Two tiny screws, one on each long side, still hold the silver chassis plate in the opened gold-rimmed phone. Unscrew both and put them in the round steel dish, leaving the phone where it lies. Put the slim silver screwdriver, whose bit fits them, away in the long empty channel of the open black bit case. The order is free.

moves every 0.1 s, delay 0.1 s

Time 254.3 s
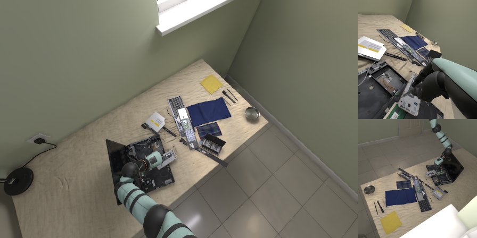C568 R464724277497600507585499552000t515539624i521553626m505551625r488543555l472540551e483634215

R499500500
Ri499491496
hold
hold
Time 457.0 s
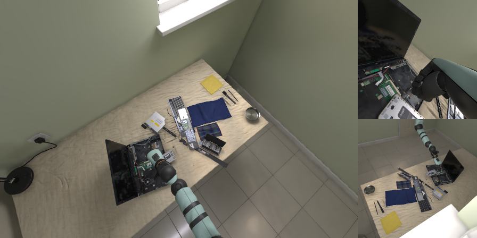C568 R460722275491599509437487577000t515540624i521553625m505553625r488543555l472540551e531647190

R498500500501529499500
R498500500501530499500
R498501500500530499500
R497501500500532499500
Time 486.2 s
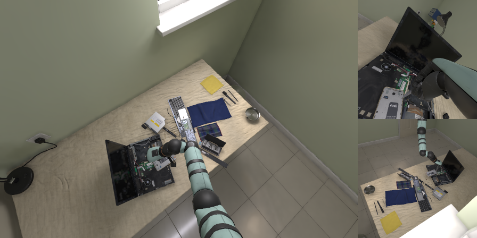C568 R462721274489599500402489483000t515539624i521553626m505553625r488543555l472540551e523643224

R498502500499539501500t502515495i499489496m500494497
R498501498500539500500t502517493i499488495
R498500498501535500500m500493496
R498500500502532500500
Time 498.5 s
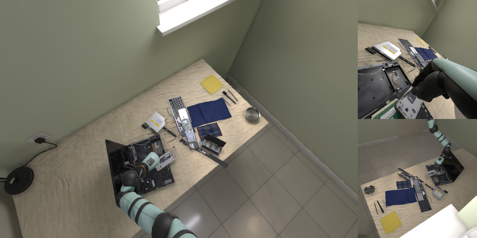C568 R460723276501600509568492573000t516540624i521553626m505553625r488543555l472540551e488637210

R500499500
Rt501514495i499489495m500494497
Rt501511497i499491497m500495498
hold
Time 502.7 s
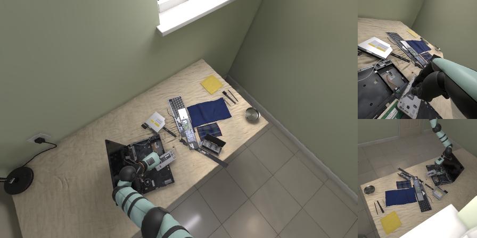C568 R461723275501600508579495561000t515539624i521553626m505553625r488543555l472540551e482633213

R500501500
R500501500
R500501500
hold
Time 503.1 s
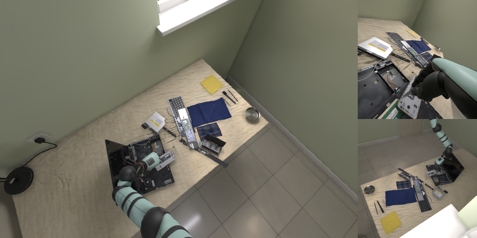C568 R461724276501600508579495561000t515539624i521553626m505553625r488543555l472540551e481633214

R500502500
hold
Rt502512496
Rt502514495i499490496m500494497
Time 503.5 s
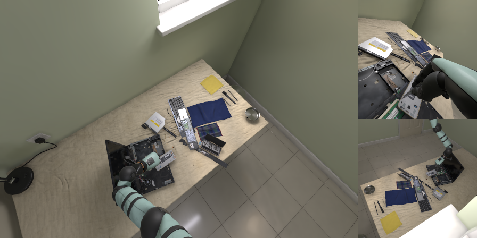C568 R460724276501600508579495561000t515539624i521553626m505553625r488543555l472540551e481633214

Rt502516494i499489495m500493496
Rt502517493
Ri499489495
hold
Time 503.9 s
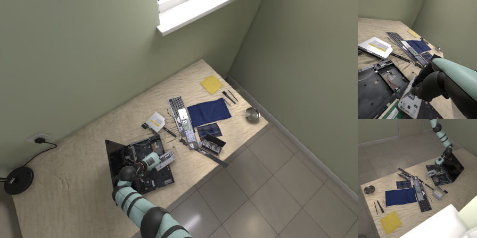C568 R460724276501600508579495561000t516539624i521553625m505553625r488543555l472540551e481633214

hold
R501501499
R501501499500499500500
R500502500500495499500
R498502500500490498500
R497501499501484497500
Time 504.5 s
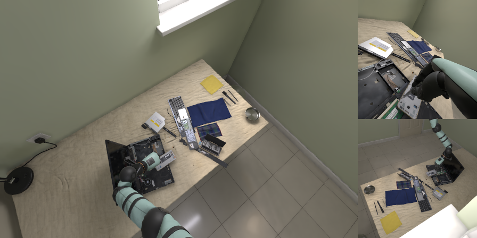C568 R461724276501600508577494563000t516539624i521553625m505553625r488543555l472540551e482633213

R498502498501479496500
R498502498501478496500
R498502498501478497500
R499502498501481498500
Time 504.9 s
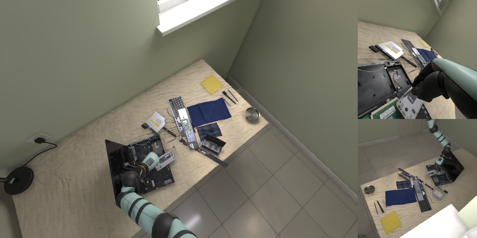C568 R459724275504599510556490582000t516539624i521553625m505553625r488543555l472540551e491639208

R500502498501486499500
hold
R501502499500497500500
hold
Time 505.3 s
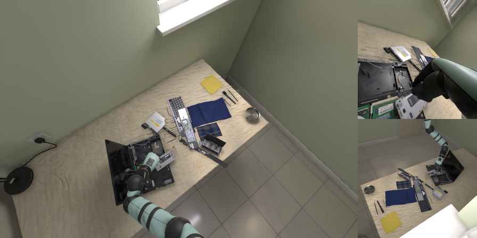C568 R459724275504599512538488592000t516539624i521553625m505553625r488543555l472540551e499643204

hold
hold
R501502499500494500500
R501502499500487500500
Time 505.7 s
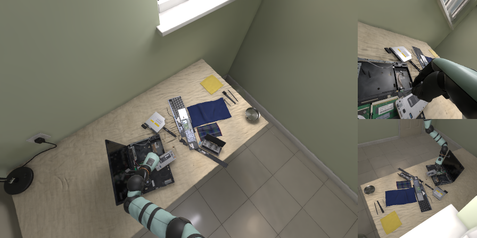C568 R459724275504599512537488592000t516539624i521553625m505553625r488543555l472540551e500643204

R503502499500481499500
R502502499500476500500
R503502499500474500500
R503502498500473500500
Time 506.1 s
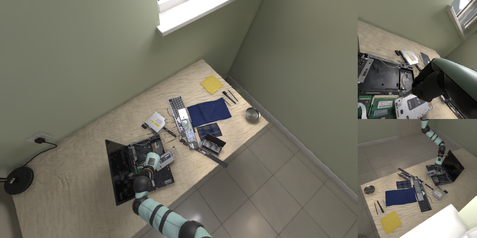C568 R459724275501599512511488599000t516539624i521553625m505553625r488543555l472540551e513646200

R502502498500473501500
R503502499500473501500
R502502499500473501500
R502502499500473501500
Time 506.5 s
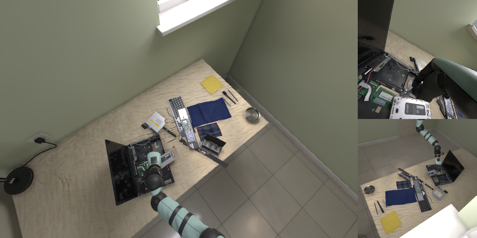C568 R459724275497599512472488595000t516540624i521553625m505553625r488543555l472540551e528648194

R502502499500473500500
R502502499500473500500
R502502499500473501500
R503502499500473501500
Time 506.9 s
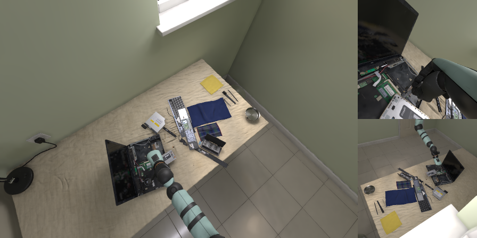C568 R460724275493599510436488576000t516540624i521553625m505553625r488543555l472540551e531648190

R502502500499473501500
R502502500499473500500
R502502500499473500500
R502502500499473500500
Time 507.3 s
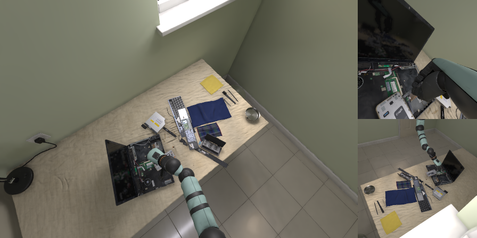C568 R460724275489599506412487545000t516540624i521553625m505553625r488543555l472540551e527648197

R502502501499473500500
R501502500499473500500t501516494i499488495m500493497
R501502500500473499500
R501501499500473498500
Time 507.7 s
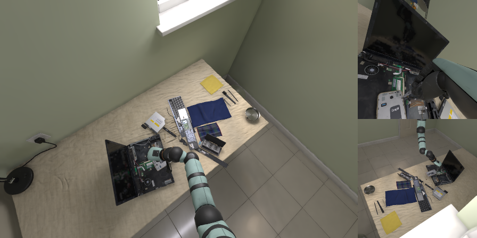C568 R460724275487599501401487507000t516539624i521553625m505553625r488543555l472540551e524645216

R500501498501473498500
R499501498502474498500
R499501497502478498500
R499501497502484498500
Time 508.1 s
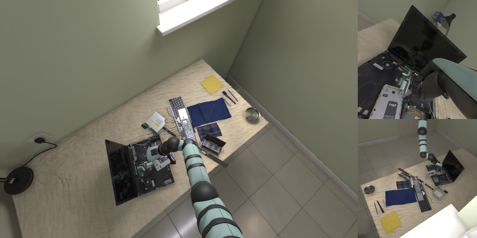C568 R460724275490599500406490467000t515539624i521553625m505553625r488543555l472540551e520638234

R500501498501491499500
hold
hold
hold
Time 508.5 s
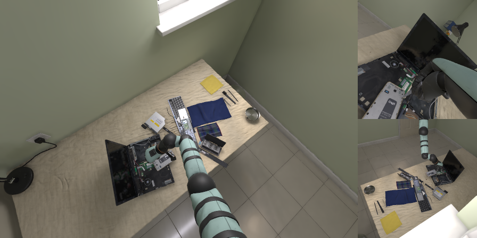C568 R460724274491600500412492453000t515539624i521553625m505553625r488543555l472540551e518635240

hold
hold
hold
R500500500
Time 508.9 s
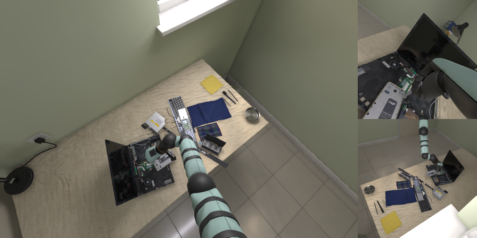C568 R460724274491600500412492453000t515539624i521553625m505553625r488543555l472540551e518635240

hold
R499500501t502513495i499490496m500494497
R499499501t501511497i499492497m500495498
hold
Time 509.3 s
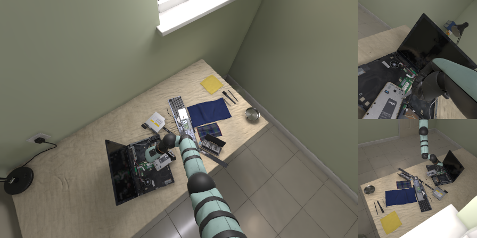C568 R460724274491600500412492453000t515539624i521553625m505553625r488543555l472540551e518635240

R500499499
R500498500
R500498500
R500498501500502500500
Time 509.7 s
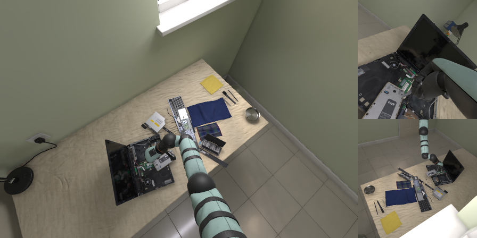C568 R460723274491600500412492453000t515539624i521553626m505554625r488543555l472540551e518635240

R501498501498511501500
R502499502496522502500
R503500500496530502500t502512496m500494497
R502500500498535502500t502514495i499490496m500493497
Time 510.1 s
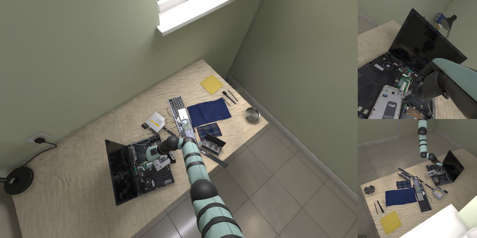C568 R460722275490599498404490475000t515539624i521553626m505554625r488543555l472540551e521639234

R501500498499538502500t502516494i499489496m500492496
R500500498500539501500t502517493i499488495
R499500497501539500500
R500499498501536500500
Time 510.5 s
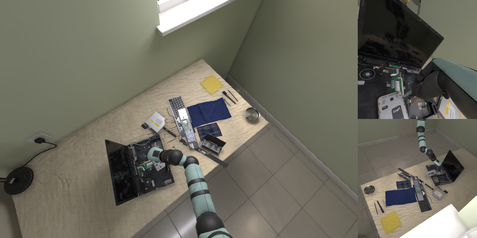C568 R461722274488599503406488531000t515539624i521553626m505553625r488543555l472540551e525647207

R500499498501532500500
R500499500502530500500
R500500498502529499500
R500500499501529499500
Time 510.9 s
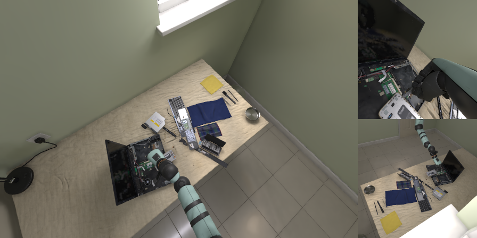C568 R461722274491599508431488572000t515539624i521553625m505553625r488543555l472540551e531647190

R499500499501529500500
R499500500501530499500
R499500500500530499500
R498499499500531499500
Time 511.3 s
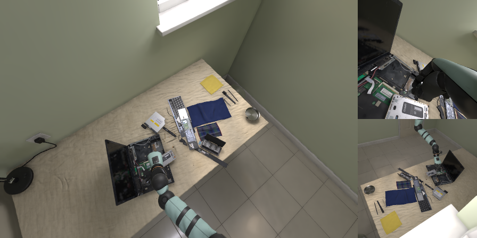C568 R461722274495599512469487594000t515539624i521553625m505553625r488543555l472540551e532648191

R499500499500530499500
R498500499500528499500
R499500499500521498500
hold
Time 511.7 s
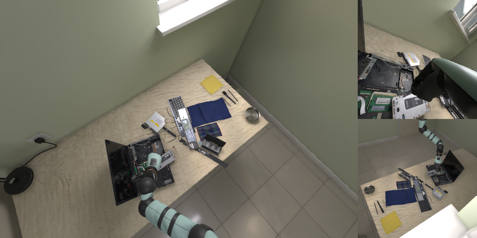C568 R461722274500599513511487599000t515539624i521553625m505553625r488543555l472540551e519647198

R500500500500502499500t502514495i499491496m500493496
Rt501512496i499492497m500494497
Rt501511496m500495497
hold
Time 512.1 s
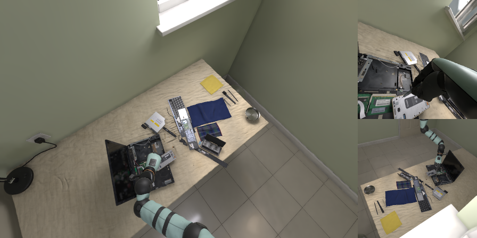C568 R461722274501599513515487598000t515539624i521553626m505553625r488543555l472540551e514646200

hold
hold
R502493502499493499500
R506484505498486499500
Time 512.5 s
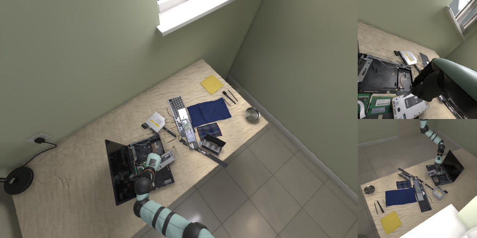C568 R460721274502599512514487598000t515539624i521553626m505553625r488543555l472540551e514646200

R513475510498480500500t501512495m500494497
R516469513500478503500t501511496m500495497
R512473512502492509500t501512496m500494497
R502481510502509515500t502514495i499491496
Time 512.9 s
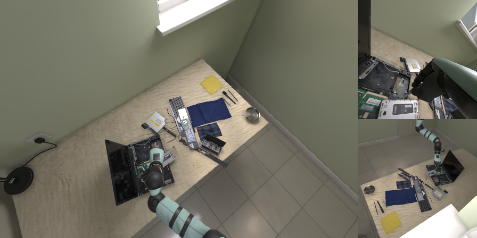C568 R466710278496599511488489599000t515539624i521553626m505553625r488543555l472540551e529648194

R495486510502519519500t502512496
R496488509502522520500
R495489508502522521500t502514495
R494489509503522521500t501513496
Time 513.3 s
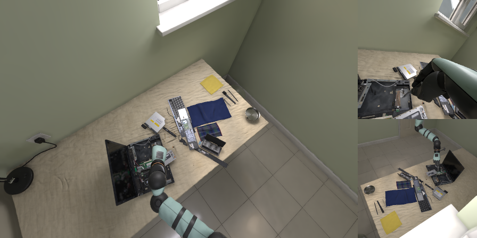C568 R463704283472594518519487597000t516539624i521553625m505553625r488543555l472540551e531648192

R494490508503522522500t501514495
R494490508503521522500t502516494i499490496m500493497
R495490508503520522500t502517494
R493490509504520522500t502515494
